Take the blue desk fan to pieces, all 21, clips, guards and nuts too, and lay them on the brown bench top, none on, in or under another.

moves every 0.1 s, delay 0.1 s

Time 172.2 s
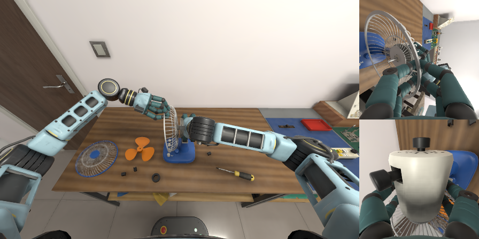C547 R508611338487575565498566425081t519454631i519551631m481551632r481453632e589580285 L485587339588547498547412499000t519504629i519493631m481494631r481505630e395578278 E500547

Lt499471478i500544455m500545454r500459458
Ri499439481m499435480r499560480 Lt499475483i500540464m500541463r500463467
Lt500478485i500537469m500538468r500466472
L499499499
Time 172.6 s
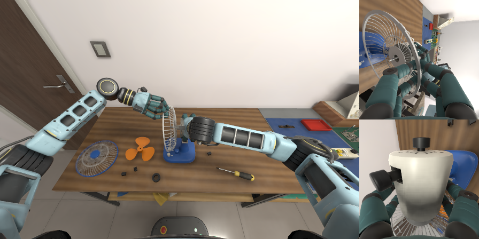C547 R508611338487575565498566425081t519454631i519551631m481551632r481453632e589580285 L485586340588547498547412499000t519504629i519493631m481494631r481505630e395578278 E500547

L489498499
L477499499501500501500
L468501500505502502500
L463506503511504504500
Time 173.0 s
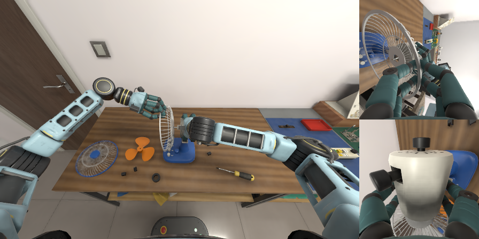C547 R508611338487575565497566425081t519454631i519551631m481551632r481453632e589580285 L480586340588547498547412498000t519504629i519493631m481494631r481505630e394578277 E500547

L460513509523509508500
L457522515535513513500
L455527519543518518500
L455529520545521520500
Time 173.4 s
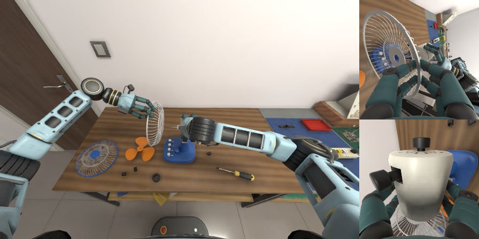C547 R508611338487575565498566425081t519454631i519551631m481551632r481453632e590580285 L468591343585553502552418476000t519504629i519493631m481494631r481505630e390577274 E500547

Ri499439481m499435480r499560480 L455530520544523522500t499475482i500541463m500542462r500462466e495495496
Ri499439481m499435480r499560480 L455530520543524523500t499472479i500543457m500545456r500459460
Ri499439481m499435480r499560480 L455530521541526525500t499469476i500545451m500546450r500457454
Ri499439481m499435480r499560480 L455529520539528527500t499470476
